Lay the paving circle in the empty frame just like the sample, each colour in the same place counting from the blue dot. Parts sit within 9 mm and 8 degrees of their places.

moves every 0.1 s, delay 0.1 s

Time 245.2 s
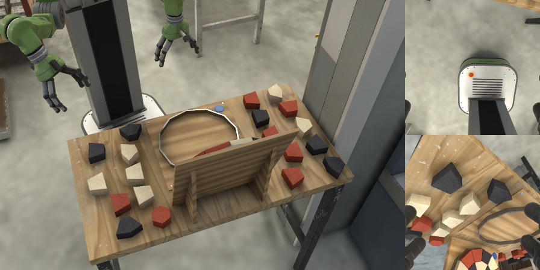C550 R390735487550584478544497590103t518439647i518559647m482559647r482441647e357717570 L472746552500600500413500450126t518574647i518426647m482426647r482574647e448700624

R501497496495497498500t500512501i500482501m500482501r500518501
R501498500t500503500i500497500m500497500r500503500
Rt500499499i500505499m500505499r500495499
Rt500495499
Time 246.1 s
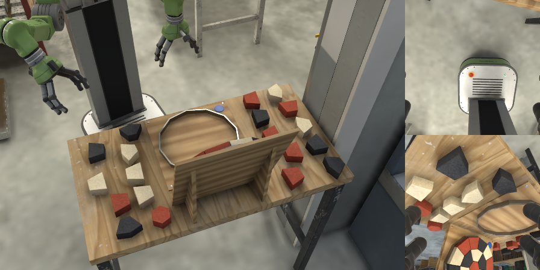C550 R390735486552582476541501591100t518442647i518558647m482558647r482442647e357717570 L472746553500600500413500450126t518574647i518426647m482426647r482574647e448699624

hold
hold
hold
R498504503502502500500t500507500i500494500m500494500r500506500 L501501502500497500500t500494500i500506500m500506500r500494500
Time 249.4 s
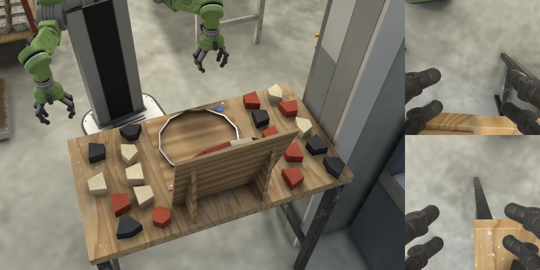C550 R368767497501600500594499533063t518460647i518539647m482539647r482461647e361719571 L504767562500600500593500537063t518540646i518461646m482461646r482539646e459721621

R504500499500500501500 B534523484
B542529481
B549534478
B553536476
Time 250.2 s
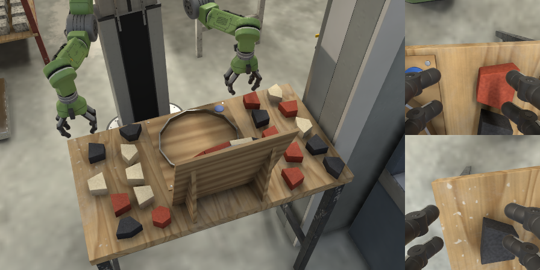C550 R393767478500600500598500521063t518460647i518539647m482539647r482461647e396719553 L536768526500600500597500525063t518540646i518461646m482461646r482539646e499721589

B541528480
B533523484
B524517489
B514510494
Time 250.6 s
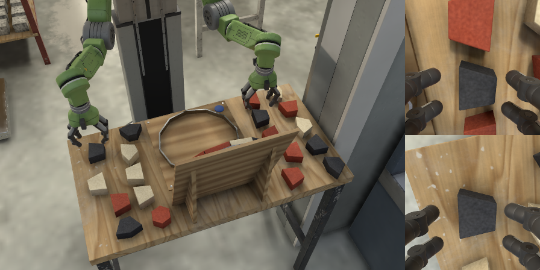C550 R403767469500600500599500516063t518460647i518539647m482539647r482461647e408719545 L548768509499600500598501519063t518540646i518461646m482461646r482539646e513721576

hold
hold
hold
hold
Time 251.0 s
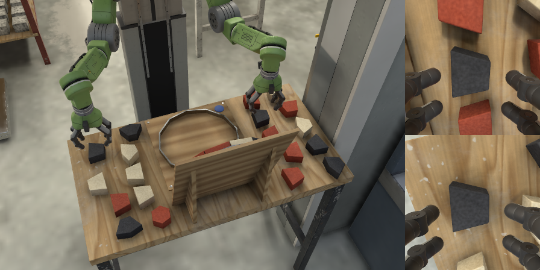C550 R404767469500600500599500515063t518460647i518539647m482539647r482461647e409719545 L549767508500600500598500519063t518540646i518461646m482461646r482539646e514721575

hold
hold
hold
hold
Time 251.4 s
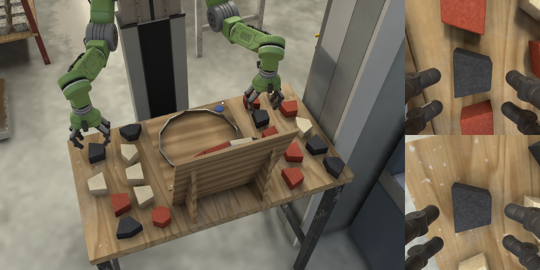C550 R404767468500600500599500515063t518460647i518539647m482539647r482461647e409719544 L549767507500600500598500519063t518540646i518461646m482461646r482539646e514721574

hold
L499505501
L499513500
L500518500
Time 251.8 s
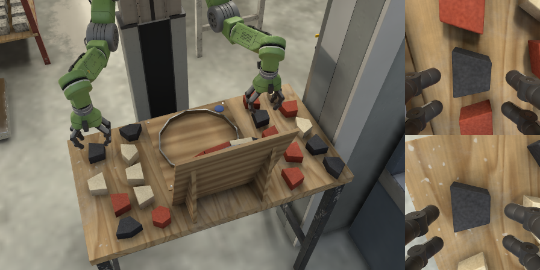C550 R404767469500600500599500515063t518460647i518539647m482539647r482461647e409719544 L549769508500600500598500519063t518540646i518461646m482461646r482539646e514721575

L500520500
L500518500
L500516501
L500511502
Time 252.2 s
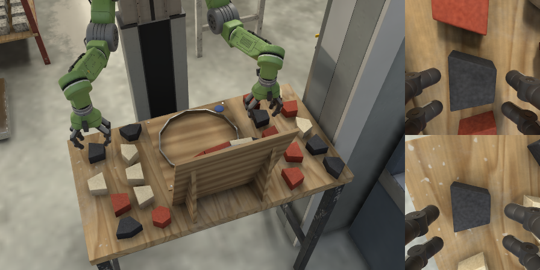C550 R404767468500600500599500515063t518460647i518539647m482539647r482461647e409719544 L549777507500600500598500519063t518540646i518461646m482461646r482539646e514723575

L500507502
hold
hold
hold
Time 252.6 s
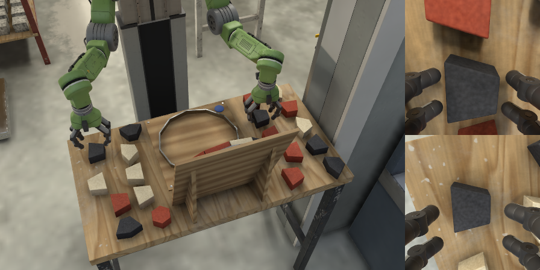C550 R404767469500600500599500515063t518460647i518539647m482539647r482461647e409719544 L549780507500600500598500519063t518540646i518461646m482461646r482539646e514724576

hold
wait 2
L499499502
hold
hold
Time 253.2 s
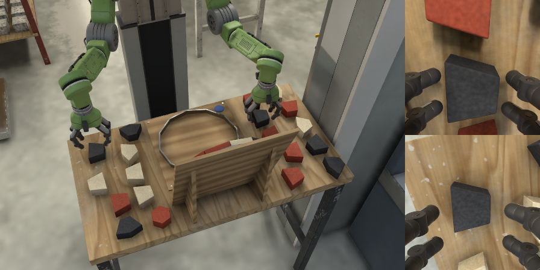C550 R404767469500600500599500515063t518460647i518539647m482539647r482461647e409719544 L549780508500600500598500519063t518540646i518461646m482461646r482539646e514724576

hold
Lt500495500i500505500m500505500r500495500
hold
Lt500495500i500505500m500505500r500495500
Lt500495500i500505500m500505500r500495500
Li500505500m500505500r500495500
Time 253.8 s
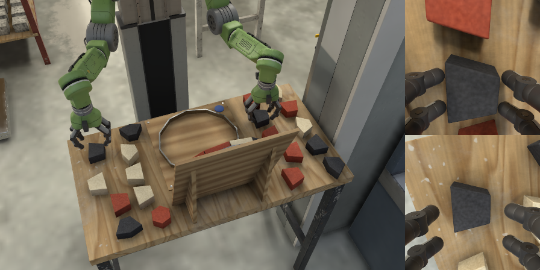C550 R404767468500600500599500515063t518460647i518539647m482539647r482461647e409719544 L549780508500600500598500519053t518535646i518465646m482465646r482535646e514724576

Lt500496500i500505500m500505500r500495500
Li500506499m500506499r500494499
Lt500488498i500518496m500518496r500482496
Lt500480494i500528491m500528491r500471491
Lt500479494i500530490m500530490r500469490
L500495501i500530490r500470490
L500487501m500530490
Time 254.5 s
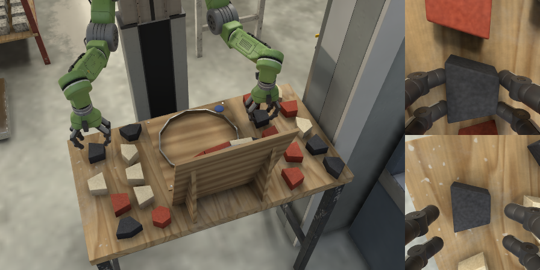C550 R404767468500600500599500515063t518460647i518539647m482539647r482461647e409719544 L549780508500600500598500519046t518531646i518468646m482469646r482531646e514724576

L500480501
L499476501
L492477501500506500500
L480480502500517500500
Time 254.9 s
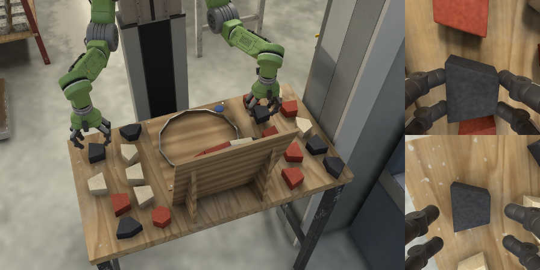C550 R404767468500600500599500515063t518460647i518539647m482539647r482461647e409719544 L549772508500600500598500518046t518531646i518468646m482469646r482531646e514722576

L464485503500529500500
L450489503500540500500
L441492503500547500500
L439495503500550500500
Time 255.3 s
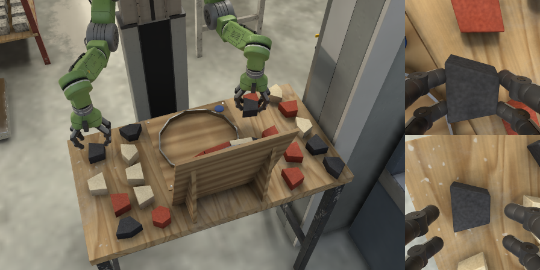C550 R404767468500600500599500515063t518460647i518539647m482539647r482461647e409719544 L532766509500600500596500471046t518531646i518468646m482469646r482531646e508721581

L438498503500551501500
L437500503500551501500
L440501503500549501500
L445502503500545501500
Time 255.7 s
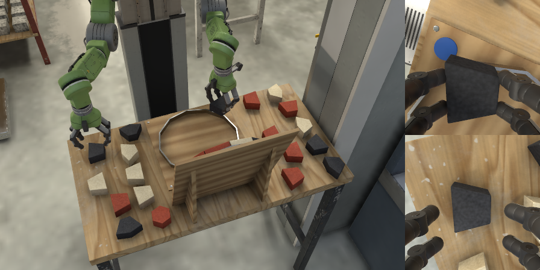C550 R404767468500600500599500515063t518460647i518539647m482539647r482461647e409719544 L506766510501600500551499414046t518531646i518468646m482469646r482531646e504719585

L457502503500535501500
L473501502500522501500
L487500502500511501500
hold
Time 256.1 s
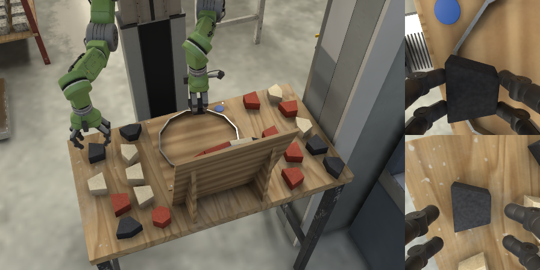C550 R404767468500600500599500515063t518460647i518539647m482539647r482461647e409719544 L490767510501600500509500400046t518531646i518468646m482469646r482531646e502719585

R501499501
hold
hold
R499506501 L501500499
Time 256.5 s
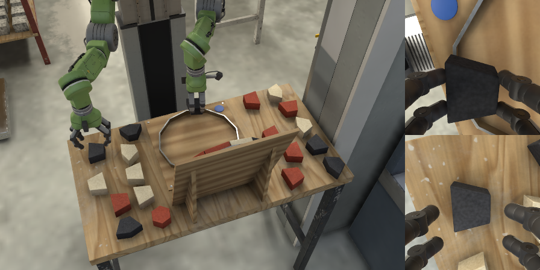C550 R404767468500600500599500515063t518460647i518539647m482539647r482461647e409719544 L490767510500600500507500400046t518531646i518468646m482469646r482531646e502719585

R499513501 L502501497
R499517501 L501503497
R500519500 L501505499
R500519501 L500509500
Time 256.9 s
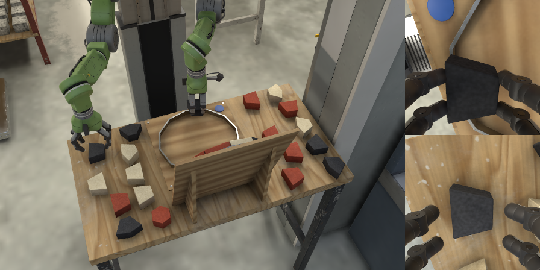C550 R403773468500600500599500515063t518460647i518539647m482539647r482461647e409721544 L490768509500600500507500400046t518531646i518468646m482469646r482531646e502719584

R500516501 L500511501
R500511501 L500513502
R500507501 L501514502
L500512502
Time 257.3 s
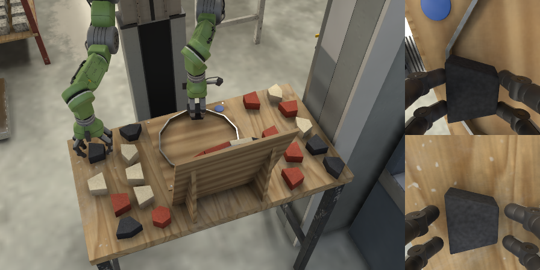C550 R403780468500600500599500515063t518460647i518539647m482539647r482461647e409723545 L490774509500600500507500400046t518531646i518468646m482469646r482531646e502721585

L500509502
L500506502
R500499502 L500503501
hold
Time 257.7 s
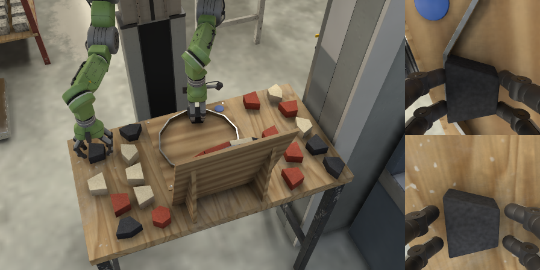C550 R403780468500600500599500515063t518460647i518539647m482539647r482461647e409723545 L490778509500600500507500400046t518531646i518468646m482469646r482531646e502722585

hold
hold
Rt500505500i500495500m500495500r500505500 L501500502t500490497i500516496m500516496r500485496
Lt500501500i500501500m500501500r500499500
Rt500505500i500495500m500495500r500505500 Li500499500m500499500r500501500
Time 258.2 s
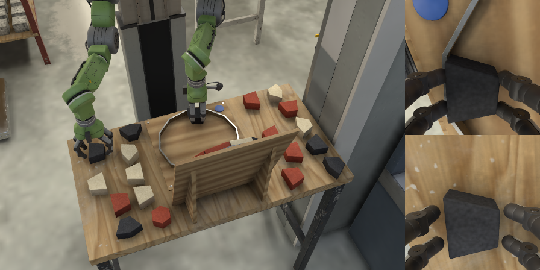C550 R403780468500600500599500515057t518464647i518536647m482536647r482463647e409723545 L490778509500600500507500400048t518532646i518468646m482468646r482532646e502722585

Rt500505500i500495500m500495500r500505500 L500499501t500501500i500498500m500498500r500501500
Rt500505500i500495500m500495500r500505500 Lt500501500i500498500m500498500r500501500
Rt500505500i500495500m500495500r500505500 Lt500502500i500498500m500498500r500502500
Rt500504499i500495499m500495499r500505499 Lt500506500i500494500m500494500r500506500
Rt500512497i500483496m500483496r500517496
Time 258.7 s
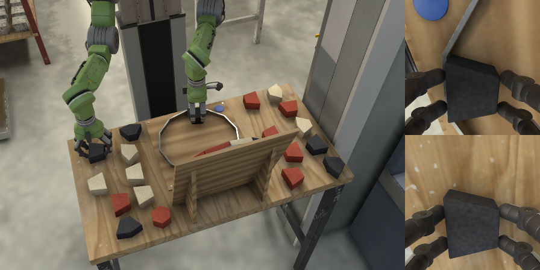C550 R403780468500600500599500515050t518468647i518533647m482533647r482467647e409723545 L490778509500600500507500400053t518535646i518465646m482465646r482535647e502722585

Rt500519494i500472491m500472491r500528491
Rt500521494i500469490m500469490r500530490
R500495501t500521494 L500496501
R500488501 L500490501
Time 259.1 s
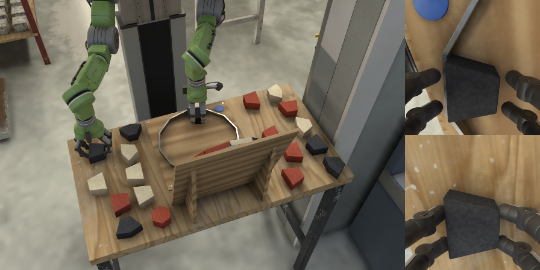C550 R403780468500600500599500515047t518469646i518532646m482532646r482469646e409723545 L490778509500600500507500400063t518540646i518461646m482461646r482540647e502722585

R501481501 L503484500500501500500
R502477501 L507480499500504500500
R509476500500498500500 L519481494500511500500
R522479500500496500500 L536485488500521500500
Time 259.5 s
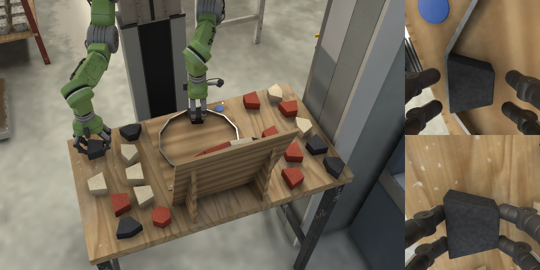C550 R404773468500600500599500515046t518469646i518532646m482531646r482469646e409721545 L492771508500600500503500400063t518540646i518460646m482460646r482540647e503720584

R539484500500493500500 L551490482500529500500
R556488500500489500500 L559494480500534500500
R565492500500487500500 L563497478499536499500
R569495500500487500500 L564499478499537499500
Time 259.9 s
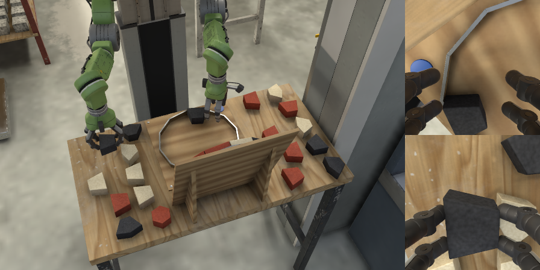C550 R422767468500600500596500528046t518469646i518532646m482531646r482469646e414719543 L513768501499600500461500408063t518540646i518460646m482460646r482540647e507715575

R569497501500487500500 L563499478499537499500
R569499501500486499500 L562498478499537499500
R566500500500487499500 L559498479499535499500
R561501500500488499500 L555498481499533499500
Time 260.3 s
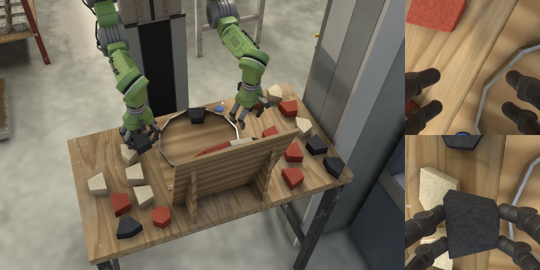C550 R451767468499600500589501546046t518469646i518532646m482531646r482469646e423718536 L540768491499600500419500441063t518540646i518460646m482460646r482540647e516710562

R548501500500491499500 L543499485499526499500
R529500501500494499500 L526499491499516499500
R512499501 L512498497499508499500
L502498500
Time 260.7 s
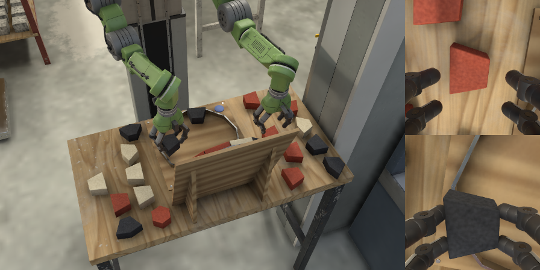C550 R469768467499600500583501556046t518469646i518532646m482531646r482469646e429717532 L556768485499600500405499470063t518540646i518460646m482460646r482540647e523706555

hold
hold
hold
hold
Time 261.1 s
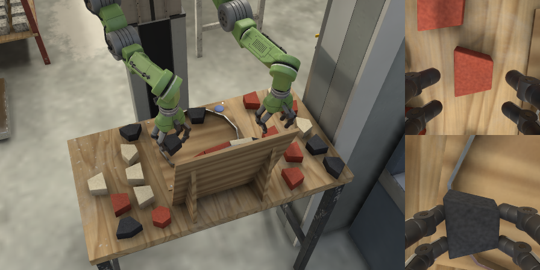C550 R469767467500600500583500556046t518469646i518532646m482531646r482469646e429717532 L556767485500600499404500471063t518540646i518460646m482460646r482540647e523706555

hold
R500499500
L499499501
hold
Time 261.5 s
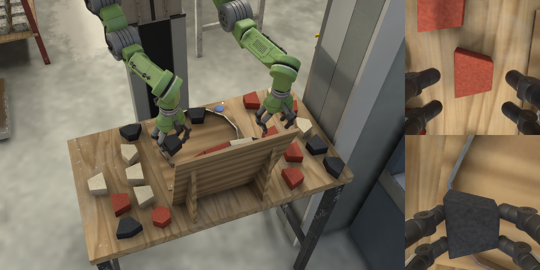C550 R469768467500600500583500556046t518469646i518532646m482531646r482469646e429717532 L556768485500600499404500471063t518540646i518460646m482460646r482540647e523706555

hold
R499500501 L499506501
R500502501 L499512501
R500503500 L499517502
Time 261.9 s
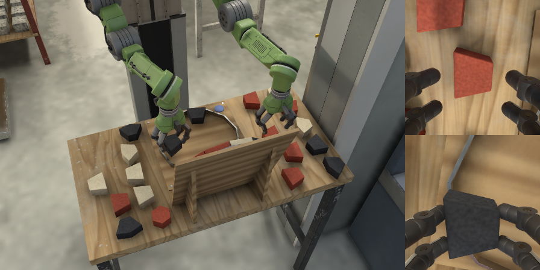C550 R469768467500600500583500556046t518469646i518532646m482531646r482469646e429717532 L556769485500600500404500471063t518540646i518460646m482460646r482540647e523706555

R499504500 L499519502
R499507501 L499518501500500500500
R499510502499500499500 L499515501
R499513501 L499511501
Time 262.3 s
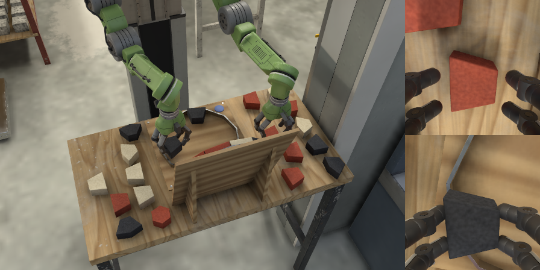C550 R469771467500600500583500556046t518469646i518532646m482531646r482469646e429718533 L556777485500600500404500471063t518540646i518460646m482460646r482540647e523709555

R499514501 L499507501
R499512501
R499509501 L499500501
R499506500
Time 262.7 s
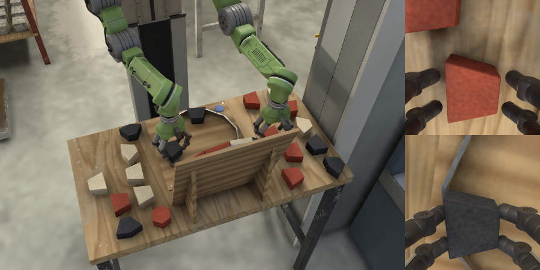C550 R469777467500600500583500556046t518469646i518532646m482531646r482469646e429719533 L556780485500600500404500471063t518540646i518460646m482460646r482540647e523709555

R499503500
hold
hold
hold
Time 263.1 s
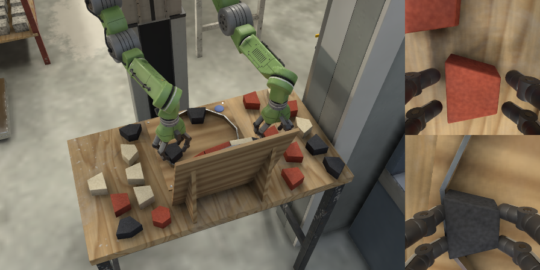C550 R469779467500600500583500556046t518469646i518532646m482531646r482469646e429720533 L556780485500600500404500471063t518540646i518460646m482460646r482540647e523709555

hold
hold
L499498502
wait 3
R499500501t500510497i500484496m500484496r500515496 Lt500495500i500505500m500505500r500495500
Rt500501500i500499500m500499500r500501500
